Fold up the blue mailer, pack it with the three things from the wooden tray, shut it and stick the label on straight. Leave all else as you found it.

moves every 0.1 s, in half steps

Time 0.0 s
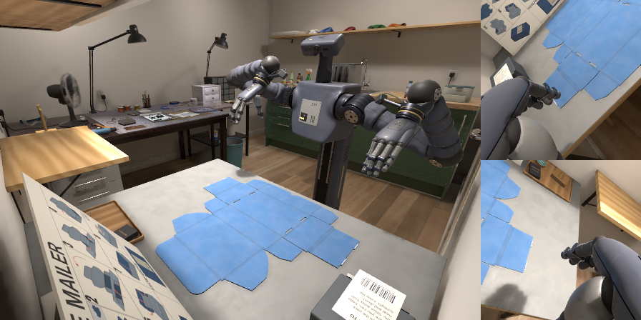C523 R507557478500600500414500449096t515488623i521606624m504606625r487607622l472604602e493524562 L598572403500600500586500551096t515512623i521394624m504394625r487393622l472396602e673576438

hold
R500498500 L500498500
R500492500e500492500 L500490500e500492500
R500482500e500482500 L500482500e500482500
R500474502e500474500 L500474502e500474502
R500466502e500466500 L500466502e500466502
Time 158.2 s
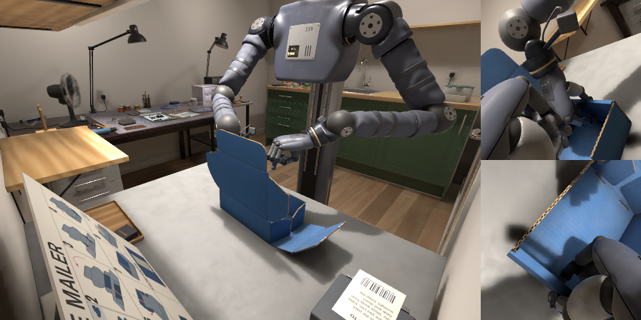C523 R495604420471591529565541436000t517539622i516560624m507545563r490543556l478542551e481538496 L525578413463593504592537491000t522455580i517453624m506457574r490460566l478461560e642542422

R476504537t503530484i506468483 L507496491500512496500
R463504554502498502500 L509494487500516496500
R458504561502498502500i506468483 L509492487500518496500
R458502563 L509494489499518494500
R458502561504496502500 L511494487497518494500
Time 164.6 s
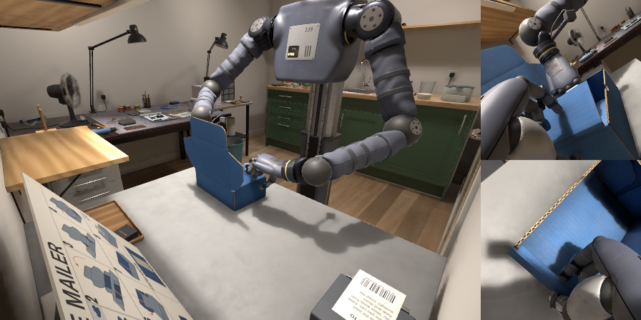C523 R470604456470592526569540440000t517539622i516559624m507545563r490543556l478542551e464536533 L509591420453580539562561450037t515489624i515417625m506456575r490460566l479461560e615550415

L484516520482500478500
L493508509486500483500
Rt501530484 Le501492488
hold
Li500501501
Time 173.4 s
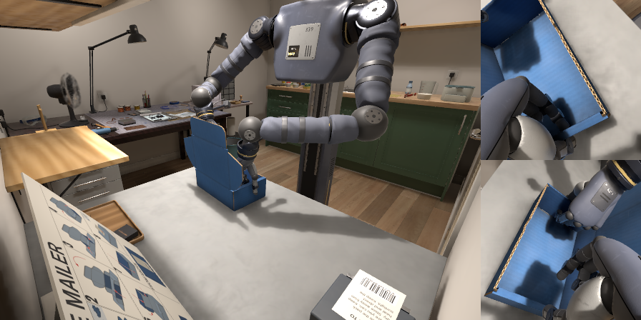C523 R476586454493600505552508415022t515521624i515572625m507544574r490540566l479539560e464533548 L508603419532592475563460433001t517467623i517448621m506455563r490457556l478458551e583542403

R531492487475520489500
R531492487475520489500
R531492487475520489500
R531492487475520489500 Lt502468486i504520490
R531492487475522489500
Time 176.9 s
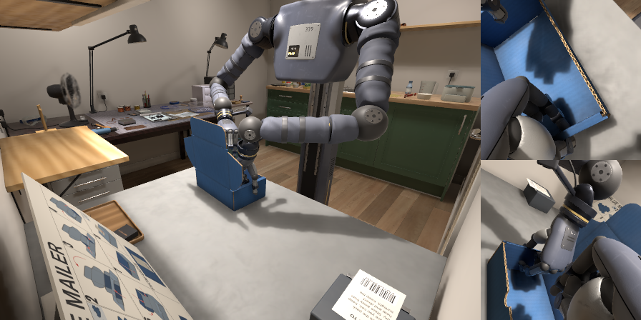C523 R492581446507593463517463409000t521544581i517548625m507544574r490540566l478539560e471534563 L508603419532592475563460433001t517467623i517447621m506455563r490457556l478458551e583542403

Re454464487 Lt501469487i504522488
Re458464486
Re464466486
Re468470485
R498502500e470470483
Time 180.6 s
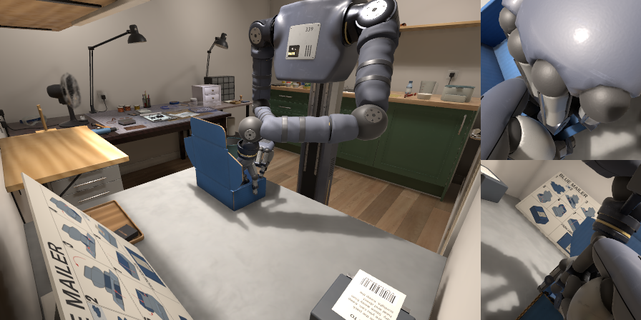C523 R516592428479584450470446421000t521544581i517552626m507544574r490540566l478539560e524558550 L508603419532591475563460434001t516467623i517447621m506455563r490457556l478458551e582542403

R495540494i501496499
hold
Ri501493498 Lt501472488
R497532494
R498512496i501493498 L502508498
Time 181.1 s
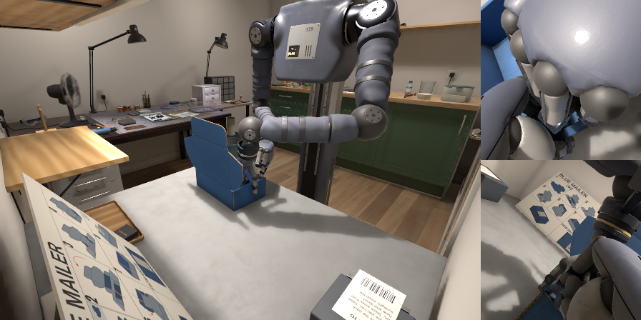C523 R516592428479584450470446421000t521544581i517551625m507544574r490540566l478539560e524558550 L508603419532591475563459434001t516466622i518446621m506455563r490457556l478458551e582542403

R494486503i501492497
R482466518i502491497e462494518 L502506498
R468452538504500498500i500498499e447488534
R450456558506502495500i500501500e441480550 L502504500
R435466567505504493500i499504501e442472560 L502502500
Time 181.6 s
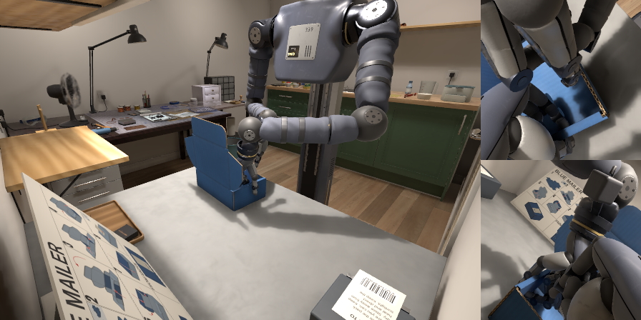C523 R509584436480587455468451419000t521544580i518544623m507544574r490540566l478539560e514556557 L508603419533591475563459434001t516466622i518446622m506455563r490457556l478458551e582542403

R425476568505510493500i499505502e450470560 Lt501472489i504526485
R418484565506518495500e459470551
R416488561508520495500i500502501e464470544
R414488559508520495500e466468542
R412490559508522495500e468468540 Li505527484
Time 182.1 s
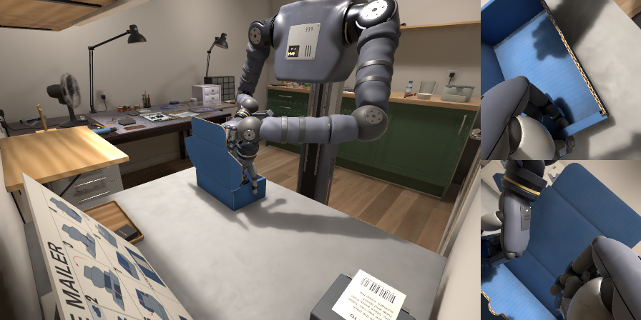C523 R487579453479590463454457422000t521544580i517548625m507544574r490540566l478539560e502547571 L508603419533591475563460434000t516466623i518446622m506455563r490457556l478458551e582541403

R414490561508522495500e466466538 L502504502
R414490561508522497500e466464538
R414490559506522497500e466460536
R414490559506522495500e465458534
R412490561508520495500
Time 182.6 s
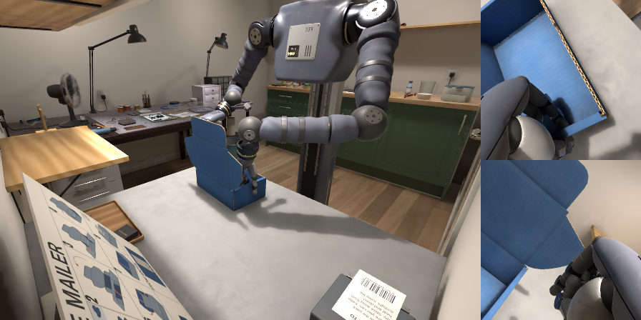C523 R464576470477593472437464431000t521544580i518548625m507544574r490540566l478539560e492536581 L508603419533591475563460433001t515466623i517446622m506455563r490457556l478458551e582542403

R414490561508520495500
R419490557508520495500
R449494533506514497500
R481498512 Lt503473489i506527483
hold
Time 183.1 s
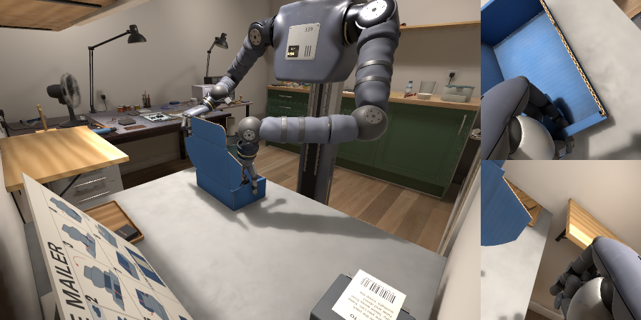C523 R448574481477595480427470438000t521544580i518548625m507544574r490540566l478539560e486528586 L508603419533591475563460433001t515466623i517446622m506455563r490457556l478458551e582542403

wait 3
R502500500
hold
hold
R500502500
hold
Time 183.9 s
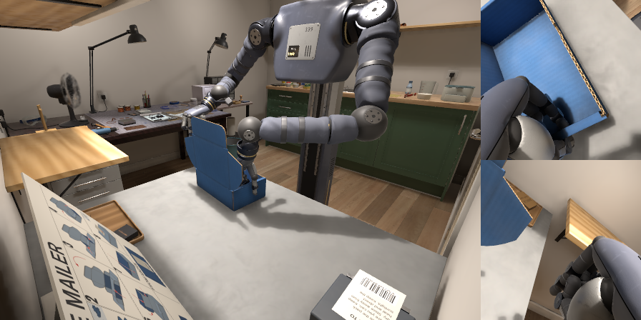C523 R448574481476595480428469438000t521544580i518548625m507544574r490540566l478539560e486528586 L508603419533591476563460433001t515466623i517446622m506455563r490457556l478458551e582542403

hold
Rt500500502i499503501m500500501
Rt499498518i499518504m499500512
Rt497481538i501535504m498512533
Rt496458540i502547500m499541546l501500500
Rt496449523i505540496m501554536
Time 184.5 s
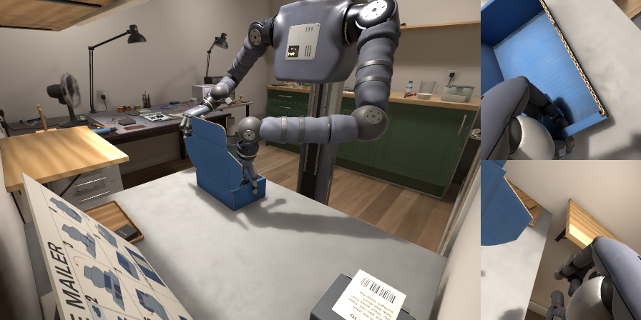C523 R448574481476595480428469438028t518526619i518580629m505557610r490540566l478539560e486528586 L508603419533591476563460433001t515466623i517446622m506455563r490457556l478458551e582542403

Ri506526495m502547515
Rt499482497m501526501 Lt504474490i506528482
Rm500511499
hold
hold
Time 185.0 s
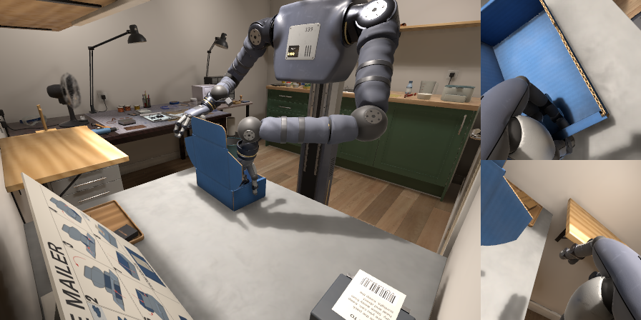C523 R448574481476595480428469438096t515488623i523604625m506606625r490540566l478539560e486528586 L508603419533591476563460433001t516466623i517446622m506455563r490457556l478458551e582542403

hold
hold
B504500507
B511500520
B518501536
R497502492 L501506492 B525501549
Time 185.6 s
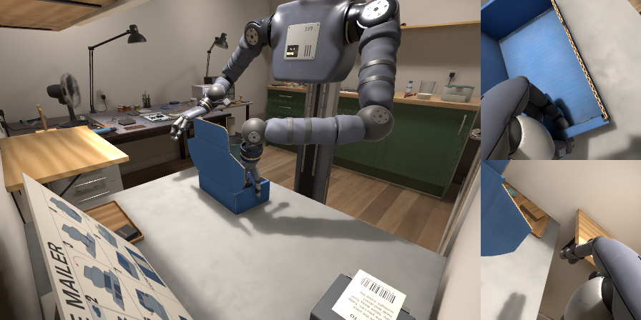C523 R446574468478595478433469433096t515488623i523604625m506606625r490540566l478539560e479528578 L511603411535591478567459438001t514466623i517446622m506455563r490457556l478458551e585542401

B531502558
B535502565
R502500496 L506504495 B537502570
B538502570
L504504498 B536502568
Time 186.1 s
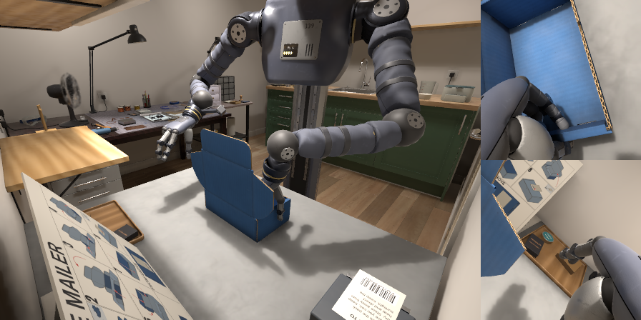C523 R447574421484595474451469418096t515488623i524604625m506606625r490540566l478539560e452528538 L524603383539591488580460456001t513466623i517446622m506455563r490456555l478458551e598542392

Lt507473490 B532502561
B526501551
B519501537
R501498506 B512501523
R499498506
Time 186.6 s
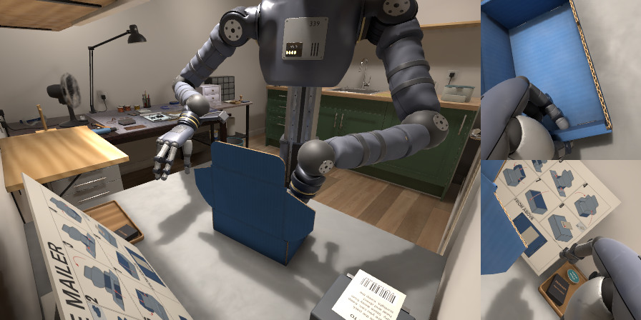C523 R454575395488595472464470412096t515488623i524604625m506606625r490540566l478539560e439528507 L535603368540591494586460469001t513466623i517446622m506455563r490456555l478458551e609542388

L500504502
R498500504 Lt508473489
L500502502
hold
hold
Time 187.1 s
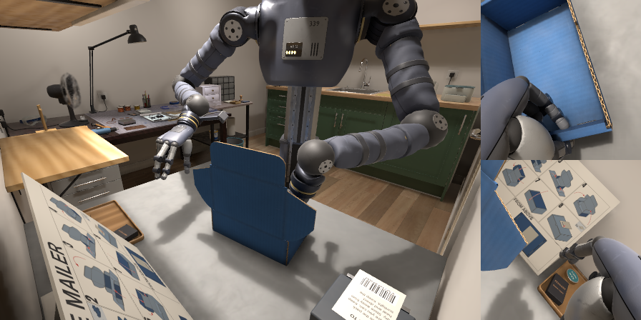C523 R453575396488595472464469412096t515488623i524604625m506606625r490540566l478539560e439528507 L535603368540591494586460469001t514466623i518446622m506455563r490456556l478458551e608542388

L502504500i505527483
hold
hold
hold
L500500500500500500500
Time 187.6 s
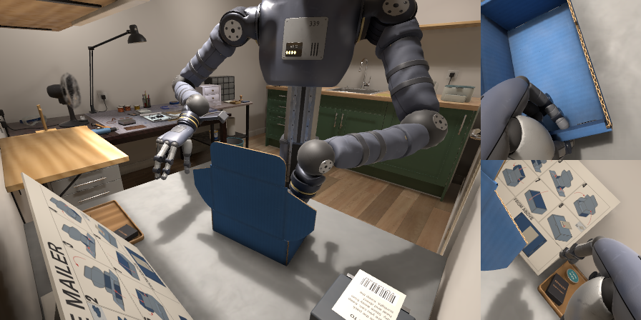C523 R453575396488595472464469412096t515488623i524604625m506606625r490540566l478539560e439528507 L535603368540591494586460469001t514466623i518446622m506455563r490456556l478458551e608542388

hold
hold
hold
hold
hold
Lt508473489
hold
hold
hold
hold
hold
hold
hold
hold
Lt509472489
hold
hold
hold
hold
hold
hold
hold
hold
hold
hold
hold
hold
hold
hold
hold
hold
Lt510472488i505526483
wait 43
Lt511472488i505525484
hold
hold
hold
hold
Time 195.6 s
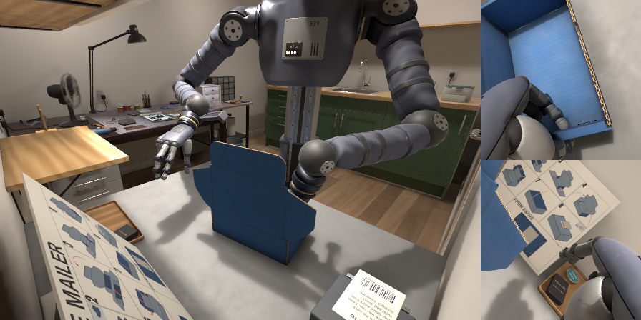C523 R453574396488595472464469412096t515488623i524604625m506606625r490540566l478539560e439528507 L535603369539592495586461468001t515466623i517446622m506455562r490456555l478458551e609542388

hold
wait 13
Le492512515
Le485524530
Le482526536
Le485520528
